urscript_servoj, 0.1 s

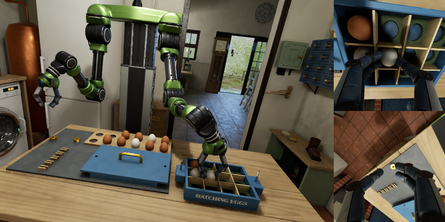R joints 5 1 137 -22 -93 -161, 468 -303 180, 11 -8 -99, -82 56 -14, 25, tips 0 -22 145, 12 20 146, -12 20 146. L joints 19 36 65 -41 -85 -111, 643 498 62, 0 7 -100, 0 100 7, 28, tips 0 23 146, 12 -22 147, -12 -22 148. Torso joints 599. Base. Camera 1275 336 501, -95 -6 -32, -10 99 12
servoj([0.0834, 0.0107, 2.3849, -0.3760, -1.6200, -2.8021]) # right
rq_move(204) # right
set_thumb([0.000, -0.022, 0.145]) # right
set_index([0.012, 0.020, 0.146]) # right
set_middle([-0.012, 0.020, 0.146]) # right
servoj([0.3296, 0.6204, 1.1313, -0.7174, -1.4774, -1.9325]) # left
rq_move(199) # left
set_thumb([0.000, 0.023, 0.146]) # left
set_index([0.012, -0.022, 0.147]) # left
set_middle([-0.012, -0.022, 0.148]) # left
set_torso([0.599])
set_base([0.000, 0.000, 0.0000])

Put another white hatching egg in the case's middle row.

set_index([0.012, 0.021, 0.146]) # right
set_middle([-0.012, 0.021, 0.146]) # right
servoj([0.3281, 0.6238, 1.1599, -0.7160, -1.5023, -1.9524]) # left
rq_move(189) # left
set_thumb([0.000, 0.026, 0.146]) # left
set_index([0.012, -0.025, 0.147]) # left
set_middle([-0.012, -0.025, 0.148]) # left
set_base([0.000, 0.000, 0.0003])
